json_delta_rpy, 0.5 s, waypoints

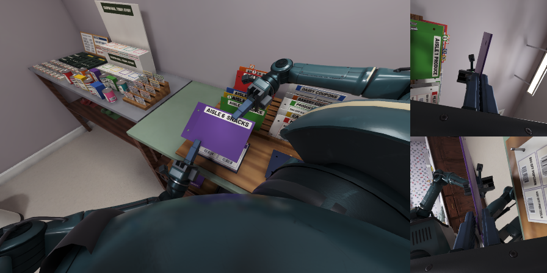R 317 -329 215, -2 88 -47, 21 -45 -87, 12. L 343 -193 150, 37 -79 50, -21 45 87, 2. Base. Head -35 49. Camera 93 -45 515, 54 -38 -75, -58 -81 0

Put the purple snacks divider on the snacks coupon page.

{"right": {"position": {"x": 5.0, "y": -12.7, "z": 8.4}, "rotation": {"roll": -0.1, "pitch": 0.1, "yaw": -0.1}, "grip": 0.15}, "left": {"position": {"x": -0.1, "y": 0.3, "z": 0.2}, "rotation": {"roll": -0.1, "pitch": 0.0, "yaw": 0.0}, "grip": 0.00}}
